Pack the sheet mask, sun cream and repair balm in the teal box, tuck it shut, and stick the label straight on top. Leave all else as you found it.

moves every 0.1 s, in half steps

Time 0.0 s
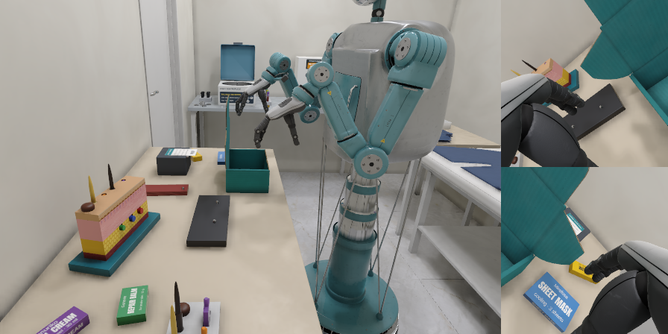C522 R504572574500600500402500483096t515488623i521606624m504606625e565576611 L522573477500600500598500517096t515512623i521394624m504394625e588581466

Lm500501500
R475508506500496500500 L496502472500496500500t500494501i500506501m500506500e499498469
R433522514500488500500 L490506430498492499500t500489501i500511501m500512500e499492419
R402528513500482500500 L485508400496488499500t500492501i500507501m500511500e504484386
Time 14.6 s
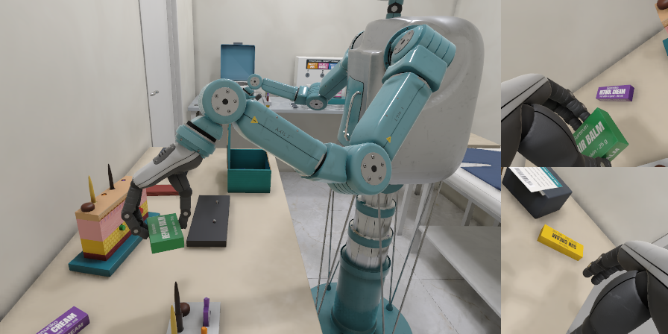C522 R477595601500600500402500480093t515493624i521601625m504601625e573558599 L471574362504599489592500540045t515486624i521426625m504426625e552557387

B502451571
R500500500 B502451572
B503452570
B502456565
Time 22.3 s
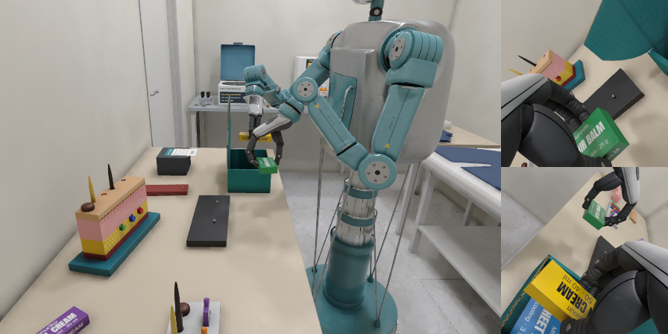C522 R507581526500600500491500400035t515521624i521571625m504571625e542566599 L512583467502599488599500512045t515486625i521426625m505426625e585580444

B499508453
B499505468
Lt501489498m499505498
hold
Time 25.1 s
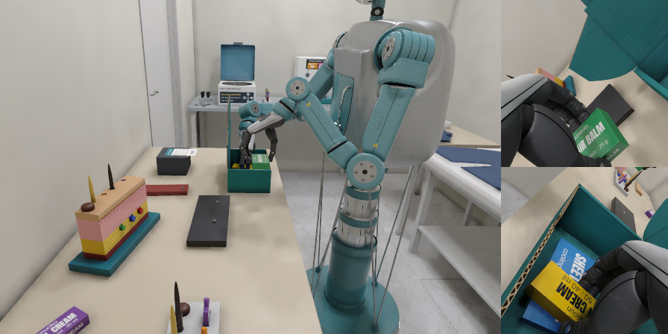C522 R500615532500600500484500401039t515519624i521573625m503573625e557571600 L509583473501599488600500504045t515486624i521426625m503426625e579580445

R500496500t500498500i500503500m500503500 L500500506
R500486500t500493500i500507500m500508500 L496504541e476494505
R500470500 L490510578e464494527
R504444499500502500500 L487514596e466496554
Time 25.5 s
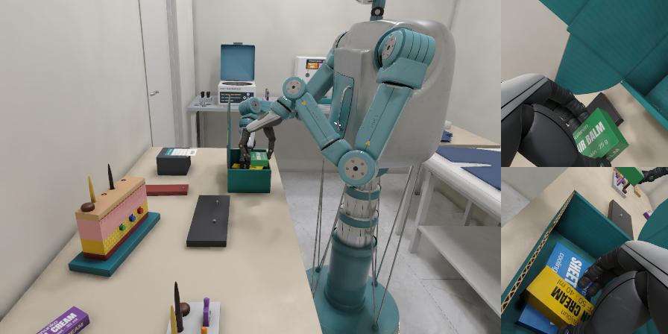C522 R500612532500600500484500401051t515514624i521579625m503580626e556571600 L508584481501599488600500504045t515486624i521426625m503426625e575579447

R506424500500504500500i500502500 L487512602e472498569
R510422520500514500500m501500500 L488512602
R511434545500524500500 L488512600
R513444563500530500500 L488512602e461482551
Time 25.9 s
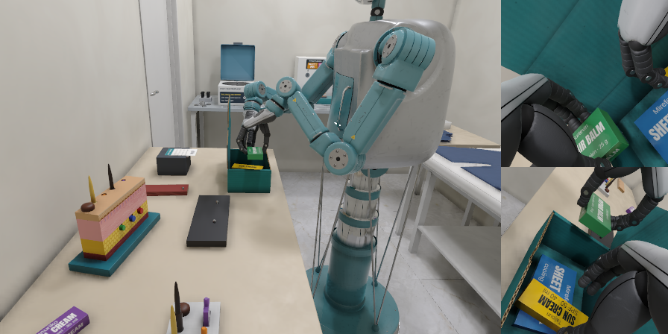C522 R502597536499600500474500403054t515512624i521581625m504581626e556569606 L505587502501599488600500504045t515486624i521426625m503426625e569578462

R512450574499534498500e536494550 L491512595e446474531
R513458586499540498500e546492555 L494508556e462480513
R514464596500544500500e554488561 L497502520
R514466602502546499500e558482562
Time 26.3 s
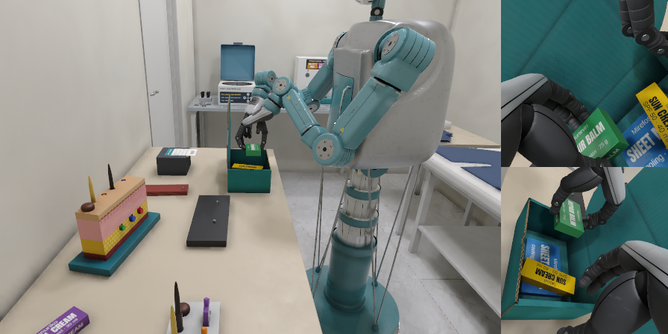C522 R505587557500600500444499417054t515512624i521581625m504581626e566567618 L504589515501599488600500504045t515486624i521426625m503426625e562574466

R512466605502546499500e559478558
R512468605500546500500
R512470605500546500500
R512468605502546499500
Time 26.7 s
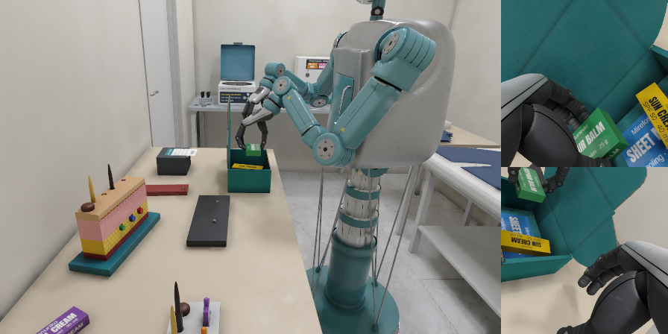C522 R507580579499600500420499440054t515512624i521581625m504581626e579562630 L504589515501599488600500504045t515486624i521426625m503426625e562574466

R512470597502544499500e551478531
R508480560500528500500
R502494522
hold
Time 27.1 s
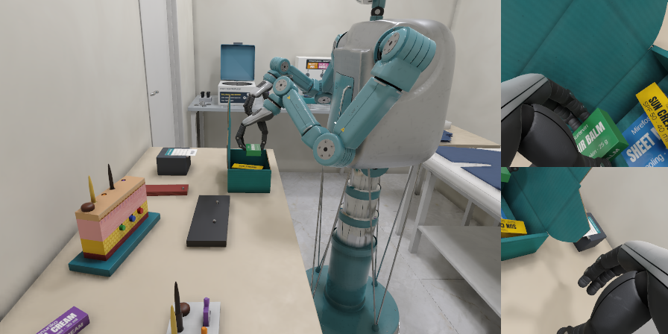C522 R509576590499600500411499455054t515512624i521581625m504581626e586559634 L504589515501599488600500504045t515486624i521426625m503426625e562574466

hold
L498526501e493500483
L496554499e498502471
L495568497e508506477
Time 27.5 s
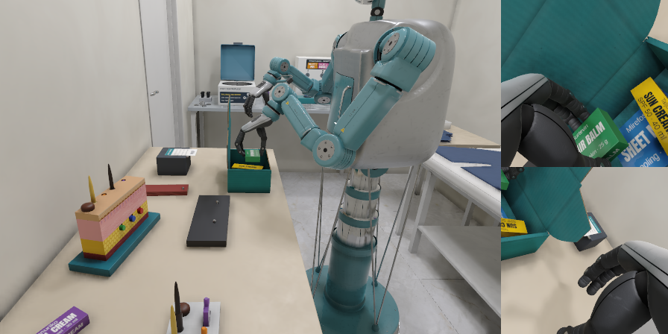C522 R509576590500600500411500455054t515512624i521581625m504581626e586559634 L503596515501599488600500504045t515486624i521426625m503426625e561575463

L496566499
L496562501500500500500
L496556499
R500500500 L498548499
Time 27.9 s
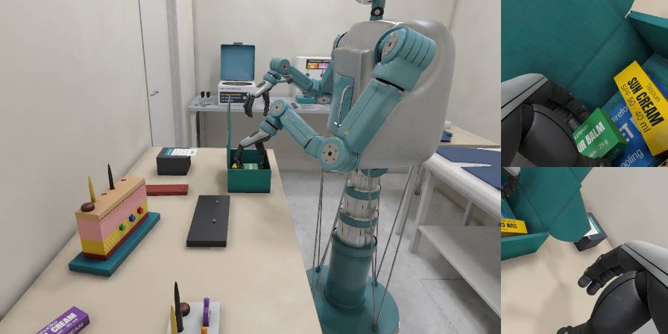C522 R509576590500600500411500454054t515512624i521581625m504581626e586559634 L502609515501599488600500504045t515486624i521426625m503426625e565576461

L500538500
L500530500
L500524500
L500514500
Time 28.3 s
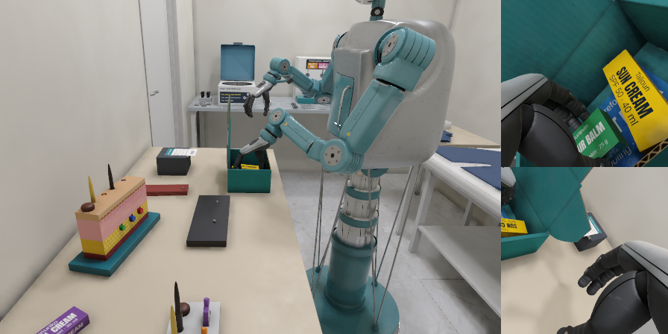C522 R509576590499600500411499454054t515512624i521581625m504581626e586559634 L502615514501599488600500504045t515486624i521426625m503426625e567577460

hold
Lt501489499m501505499
hold
R499500498500496500500t500503500i500497500m500497500 L500500500t501491499i500504499m501503499
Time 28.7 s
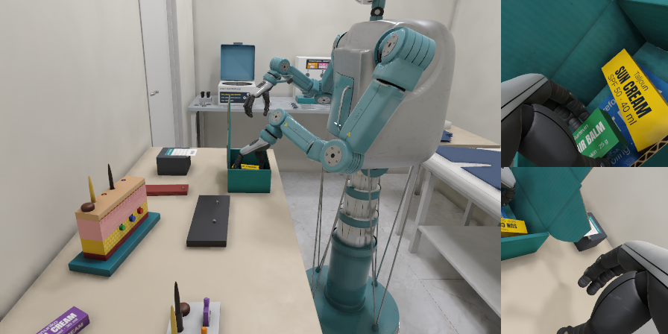C522 R509576590500600500411500454054t515512624i521581625m504581626e586559634 L502615515501599488600500504045t515486624i521426625m504426625e567577460

R490494486502476499500t500505500i500495500m500495500 Lt500497500i500501500m500501500
R477488473502452501500t500505500i500495500m500495500 L500502500t500501500i500499500m499500500
R469486467503440503500t500505500i500496500m500496500 Lt500501500i500499500m499499500
R471486467501438504500t500502500i500499500m500499500 Lt500502500i500498500m500498500
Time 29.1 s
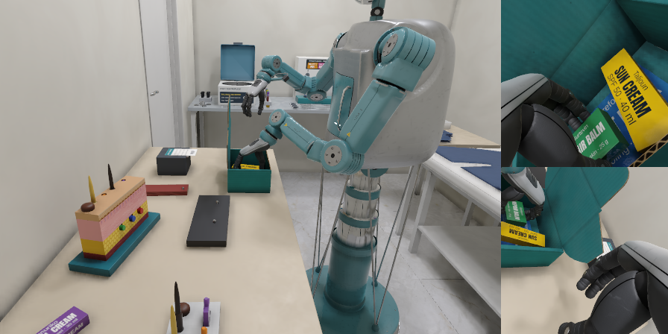C522 R504574584498600502432500427043t515518624i521575625m504575626e578555635 L502616515501599488600500504048t515488624i521424625m503424625e567577460

R471484467501438504500t501506499i500496499m500497499e433492486 Lt500502500i500498500m500497500
R471484467501438504500t500501500i500499500m500499500e431494477 L500496500t500505500i500493500m500493500
R471486467501438504500t500504500i500497500m500498500e429494471 L500484500t500506500i500491500m500491500
R471486467501438504500t500499500i500501500m500501500 L500466500t500503500
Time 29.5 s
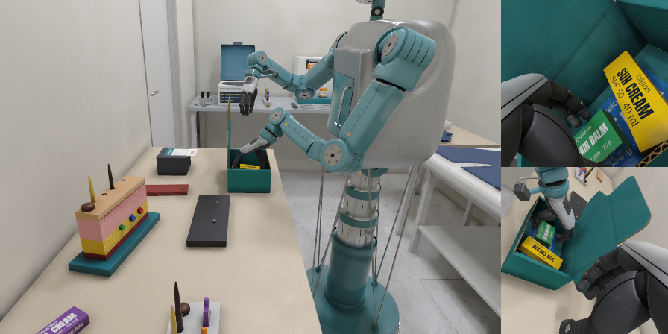C522 R499572578495600501466500406038t515521624i521573625m504574625e563553631 L502614515501599488600500504059t515492624i521418625m504418625e567577461

R473486466499438504500i500501500 L504440507500502500500i500496500
R471486467500438506500 L507418510500506500500e475488507
R472486469500438506500 L510416505500518500500
R471486467499438504500e432470460 L511426495500530500500
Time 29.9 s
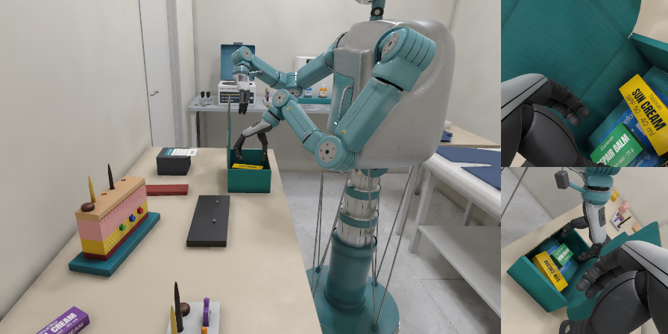C522 R492568570492600498517499401040t515520624i521574625m504575625e548550623 L504597516499599488600500495063t515493624i521414625m504414625e563575461

R471486467499440504500e433458464 L512444484500544500500
R471484467499440504500e436446467 L512456476498554499500
R471484467499438504500e438436466 L510464470498560499500
R471486467497438505500e441432461 L505466469500562500500
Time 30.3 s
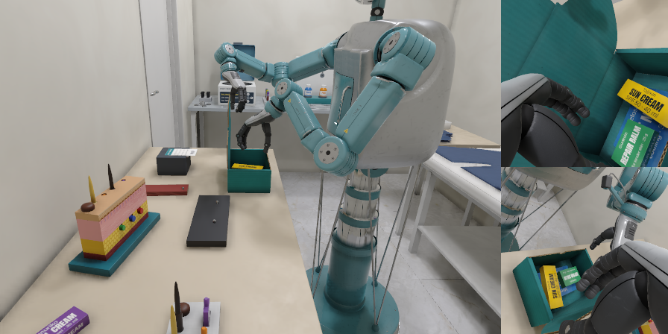C522 R486565563491599493558499419040t515520624i521574625m504575625e534539615 L506588511494599488590500457064t515493624i521414625m504414625e559573449

R472486469497440505500e443430454 L501466468502564499500
R472486471497444505500e452434450 L497466468500564500500
R482492482499464502500e470458463 L492468467500562500500
L488468468500562500500
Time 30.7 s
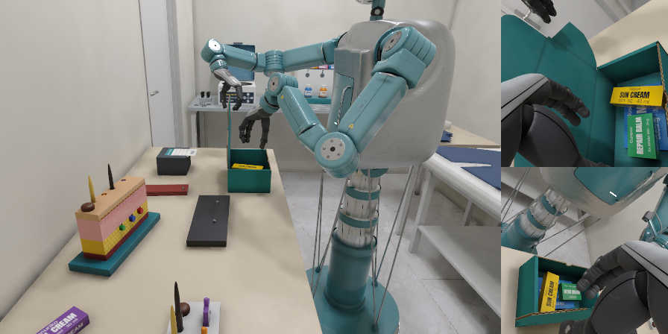C522 R482563557492599489581499441040t515520624i521574625m504575625e524527606 L505582505490599492565500424064t515493624i521414625m504414625e556567434

R501500502 L483468470499564498500
L481470470499564498500
L477472471500564500500
L475472472500564500500
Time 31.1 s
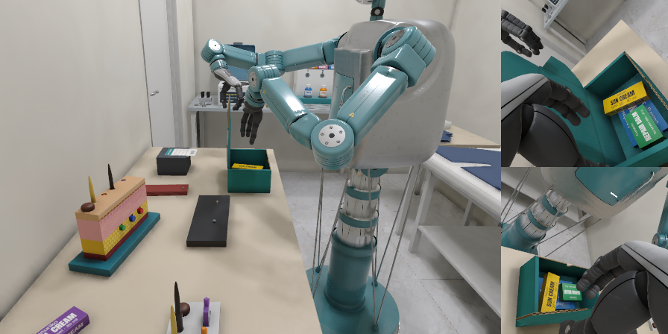C522 R482563558492599489581500442040t515520624i521574625m504575625e524527605 L501575498487599496524500403064t515493624i521414625m504414625e550557425

L473472473500564500500
L471474473502564499500
L469476474500564500500
L468476476500564500500
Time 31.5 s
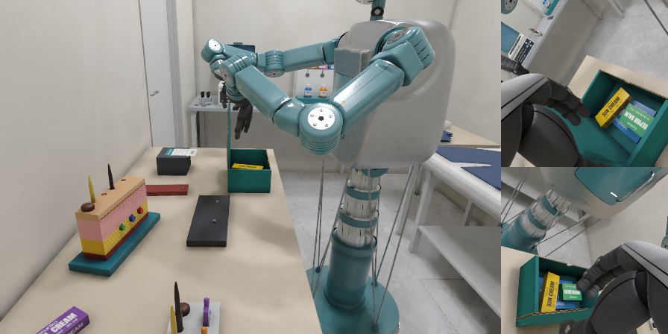C522 R482563558492599489581500442040t515520624i521574625m504575625e524527606 L494569492487599504472500404064t515493624i521414625m504414625e542548426

L464476477500564500500
L462478478500564500500
L464478477498566501500e450434542
L467480479499560502500e453422533
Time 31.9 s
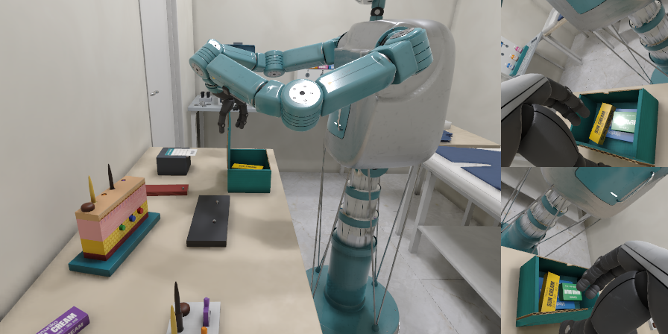C522 R482563558492599489581500442040t515520624i521574625m504575625e524527606 L487564488491599510431501427064t515493624i521414625m504414625e531537434

L477486486501536502500e472444519
L492496494500514500500
hold
hold
hold
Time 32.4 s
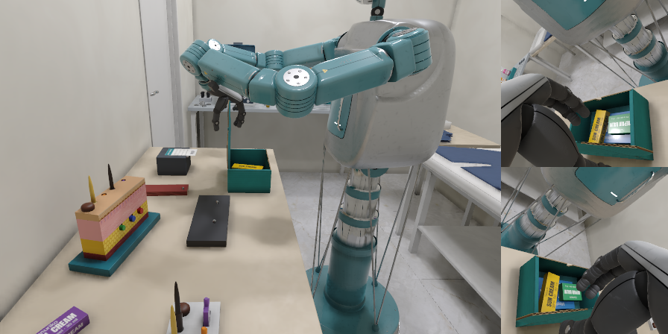C522 R482563558492599489581500442040t515520624i521574625m504575625e524527605 L485563486492599511424501436064t515493624i521414625m504414625e528530436

hold
L498500499
hold
hold
L500502500
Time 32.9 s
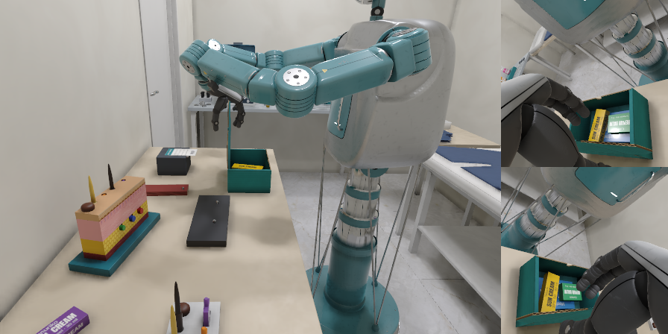C522 R482563558492599489581500442040t515520624i521574625m504575625e524527605 L485563486491599511424500435064t515493624i521414625m504414625e528530437

hold
hold
R498516501t500505500i500496500m500495500e501498502 L500514500t500494500i500506500m500505500e502500493
R498530501t500511500i500490500m500489500e501500504 L500528500t500488500i500511500m500511500e503502491
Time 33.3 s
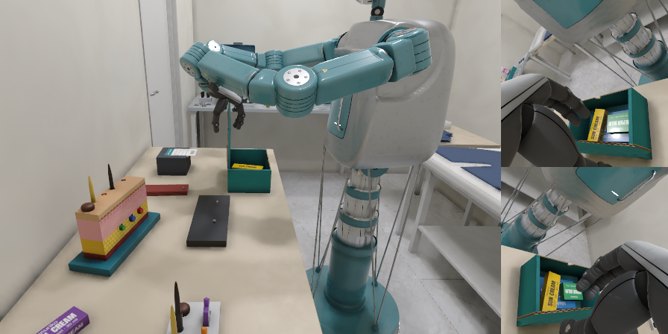C522 R482564558492599489581500442038t515521624i521573625m504574625e524526606 L485564486491599511424500435061t515492624i521415625m504415625e528530436

R500536500t500502500i500499500m499500500e503506503 L500536500t500488500i500512500m500512500e505506494
R500534500t500507499i500496500m500499500 L501536502t500489500i500512500m500512500
R500536500t500502500i500497500m500496500 L500536500t500490500i500512500m500512500
R500536500m500495500 L500536500t500491500i500505500m500507500
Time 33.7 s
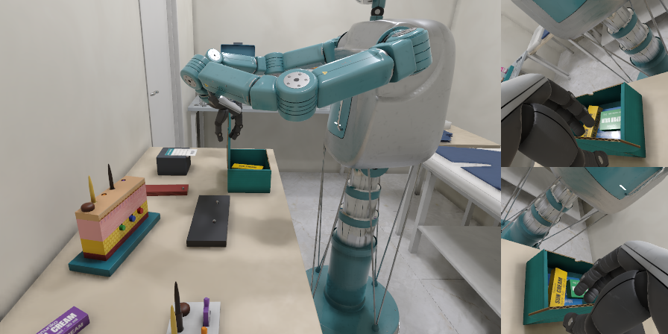C522 R482573558492599489581499442023t515529624i521566625m504567625e525528606 L485573486491599511424500435028t515476625i521433626m504433625e529532436

R500536500t500502501i500496500m500495500 L500536500t500497500i500506500m500505500
R500534500t500504499m500499499 L500534500t500496500m500503500
R500520500t501510498i500494499m500497499 L500522500t500499500i500502500m500501500
R500508500t501515495i500491497m500495498 Lt501493498i500504498m500502499
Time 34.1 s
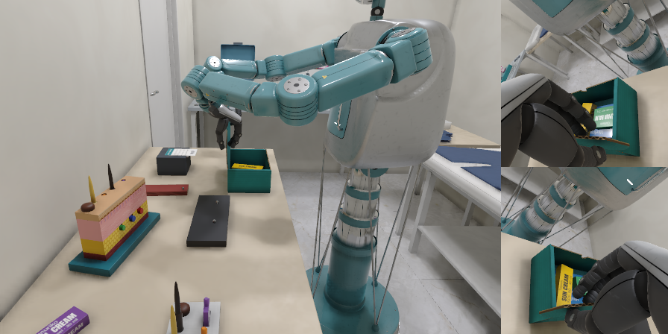C522 R482578558492599489581500442013t516535623i521561625m504564624e525531605 L485579486492599511424501435021t515472625i521436625m504436625e529534437

Rt501511497 Lt501488497i500507498m501504499
Rt500503499i500498499m500496499 Lt501487496i500508497m501505498
Rt499500500i500502501 Li500505499m500504499
Rt500499501m500497500 Lt500496499m500504499
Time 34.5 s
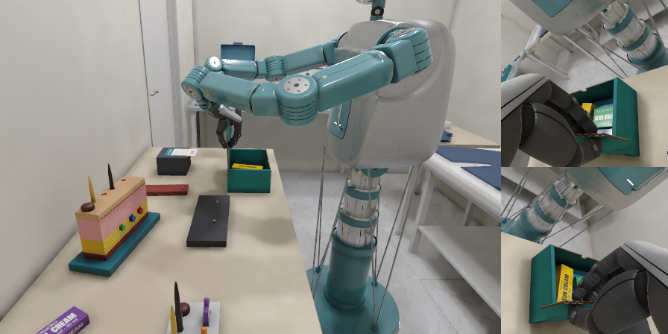C522 R482578558492599488581500442008t516537623i521557623m504563624e525531605 L485579486491599511424500435006t516463622i521445623m504438625e529534437

Ri500502501m500498500 L498498501t500498500i500500501
Rt500499500i500502501 Lt500499500m500503499
Rt500499500 L500498500t500500501i500498501
Lt500501501m500503500
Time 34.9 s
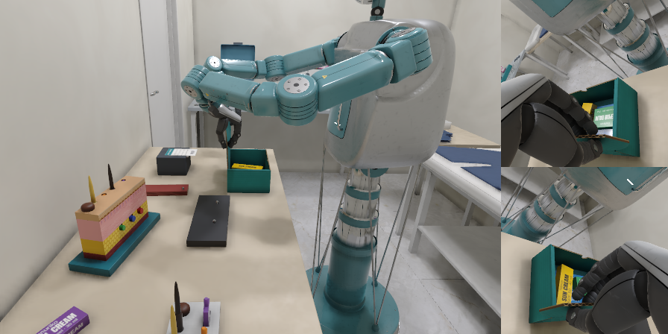C522 R482578558492599488581500442011t515534623i521559624m504562625e525531605 L485578486491599511424500435009t515465623i521443624m504438625e529534437

Rt500499501i500501501m500499500 Lt500501501i500498501
Ri500502501
Rt501501500i500501500 Lt501498499
Rt501505499i500497499m500498500 Lt501493498i500503499m500504499
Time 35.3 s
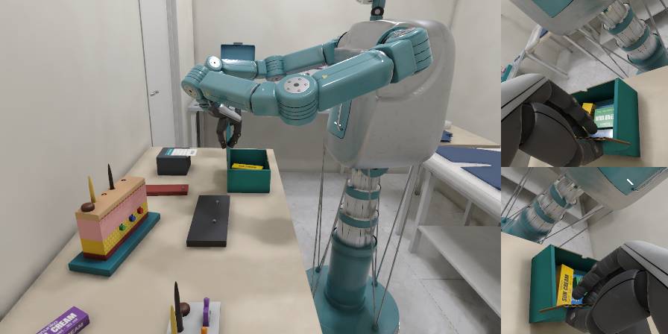C522 R482578558492599488581500442013t515534624i521561625m504562625e525531605 L485578486491599511424500435010t515466624i521442625m504439625e529534437

Lt502488496i500507498m500505498
Ri500497499m500497499 Lt502487495i500508497m500506497
Rt500504499i500498500m500496499 L500500500500498500500t502488496m500507497
R508500498500510500500t500504499i500498500 L507500502500488500500t501490497m500508497
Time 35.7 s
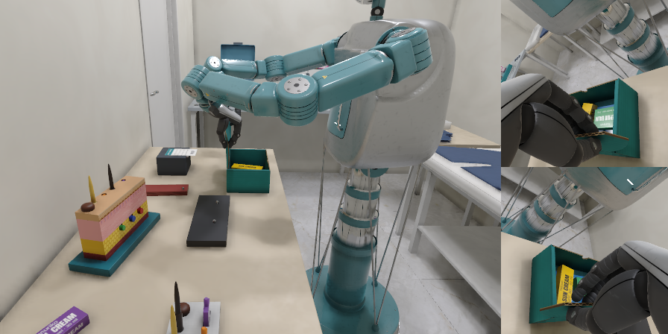C522 R482578558492599489581500441009t515536624i521557624m504561625e525531605 L485578486491599511425500434003t516462623i521448623m504439625e529534436

R516500497500520500500t500506498i500498499 L516498506500478500500
R522500496500526500500t501508498i500497499m500496499 L523498508500474500500
R523500493500528500500t501509497m500496498 L523500508500472500500
R522500489500528500500t501509497i500498499 L520500511500472500500
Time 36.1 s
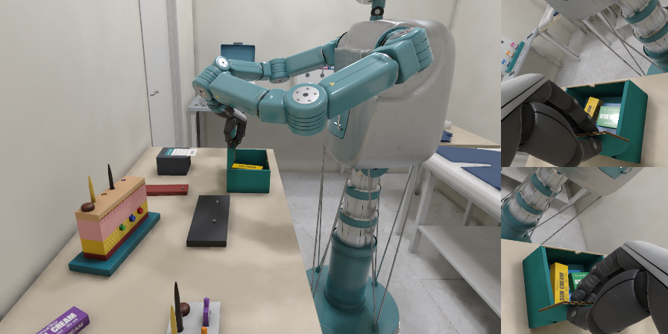C522 R486578557490599491568500427005t515537624i521554623m504560625e530534612 L489578487489599508439500421002t516462623i521449622m504441625e534538430

R521500487500528500500t501510496i500498499m500495498 L519500513500472500500
R521500485499530502500t501511496i500497499 L520500517502470501500i499502500
R519500486499532502500e525504536 L520500517503468503500t501489497
R520502484499534502500m500496499 L520502517501466504500e524510470
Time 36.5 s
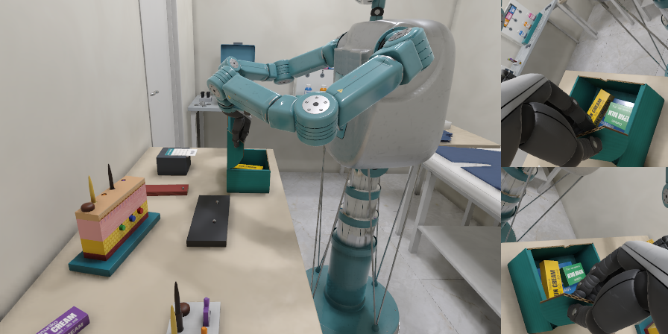C522 R490578554487599493550501414001t516539623i521552623m504558624e535536619 L493578491486599506458500409001t517461623i520448623m504443624e539542424

R520502482497536505500i500497499 L518504520499464504500t500489496i500504498m500505498
R519502480496536507500t499510497 L518504520502464506500i500506498
R520504482496536507500 L519504521502464508500t500489496
R517504480496538507500i499496499 L515504521503462510500m501503499
